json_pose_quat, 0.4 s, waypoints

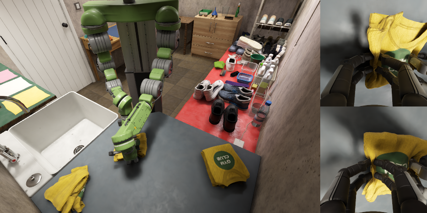R 460 -25 882, 14 3 -99, 96 22 15, 0, tips 19 -9 144, 18 6 143, -18 7 143, -18 -9 144. L 575 -7 875, -26 -6 -96, -94 -22 27, 1, tips 19 11 144, 18 -6 142, -18 -8 143, -18 9 143. Base. Camera 980 177 1621, -72 -4 -69, -1 100 -5
{"right": {"position": [0.460, -0.025, 0.882], "rotation": [0.046, 0.621, 0.781, 0.059], "gripper": 0.000, "thumb": [0.019, -0.009, 0.144], "index": [0.018, 0.006, 0.143], "middle": [-0.018, 0.007, 0.143], "ring": [-0.018, -0.009, 0.144]}, "left": {"position": [0.575, -0.007, 0.875], "rotation": [0.106, 0.775, -0.617, -0.086], "gripper": 0.001, "thumb": [0.019, 0.011, 0.144], "index": [0.018, -0.006, 0.142], "middle": [-0.018, -0.008, 0.143], "ring": [-0.018, 0.009, 0.143]}, "base": [0.000, 0.000, 0.000]}

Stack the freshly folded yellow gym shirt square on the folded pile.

{"right": {"position": [0.460, -0.025, 0.890], "thumb": [0.019, 0.012, 0.132], "index": [0.018, -0.023, 0.124], "middle": [-0.018, -0.023, 0.124], "ring": [-0.018, 0.024, 0.123]}, "left": {"position": [0.573, -0.005, 0.879], "rotation": [0.107, 0.775, -0.616, -0.089], "gripper": 0.000, "thumb": [0.019, -0.010, 0.133], "index": [0.018, 0.022, 0.125], "middle": [-0.018, 0.022, 0.126], "ring": [-0.018, -0.021, 0.125]}, "base": [0.000, 0.000, -0.001]}
